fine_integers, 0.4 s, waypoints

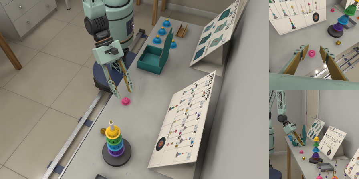R 379 -639 100, 52 -37 -77, -58 -82 0, 57. Base. Camera 679 -1186 935, -24 55 -80, 92 39 -1
37855,-63908,9977,26494,-8390,9466,5694,0,0,0

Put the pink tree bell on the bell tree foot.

37712,-62853,9005,26621,-8389,9417,5694,-19,22,-4
